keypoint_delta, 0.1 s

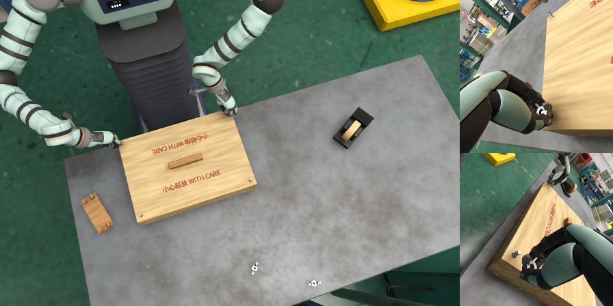R -389 1110 391, 0 100 0, 99 0 15, 10, tips 13 26 104, 18 49 105, 3 49 106. L 0 1140 529, 0 100 0, -79 0 61, 10, tips 13 -28 105, 19 -50 105, 3 -49 105. Base. Camera 2091, 1 95 31, 100 -1 0

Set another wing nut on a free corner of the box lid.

R508498506510499498489499501t500510497i499494498m500495498 L501500500507500494491500506t503481493i499512496m500505498
